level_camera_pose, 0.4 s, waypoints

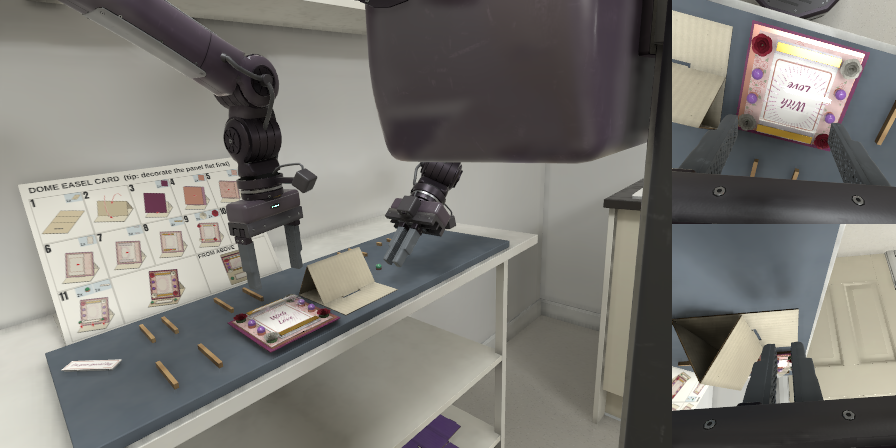R 89 251 715, -56 67 -49, 66 0 -75, 12. L -114 217 605, 4 100 1, -63 4 -77, 79. Base. Camera 1221, -2 24 97, 100 8 0
R522563429444567451566500425012 L471554401504600501437504423079 B500500500

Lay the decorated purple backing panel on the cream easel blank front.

R522563429444567451566501425012 L469558401500600500426500433079
